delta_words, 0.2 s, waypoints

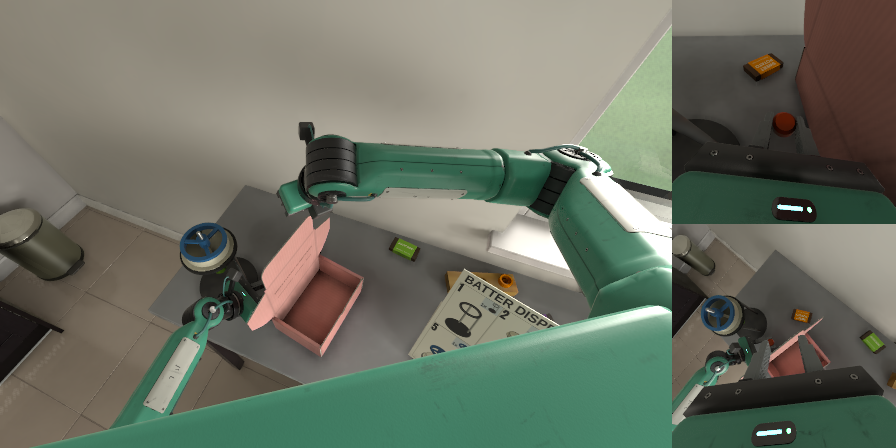R -69 498 408, -30 87 39, 86 8 50, 42. L -173 814 374, 60 55 58, 69 1 -72, 31. Base. Head -12 54. Camera 868, 0 81 59, 100 0 0

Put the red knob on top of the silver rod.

R right 0 L left 2 up 1 near 2 close 9 B500500500
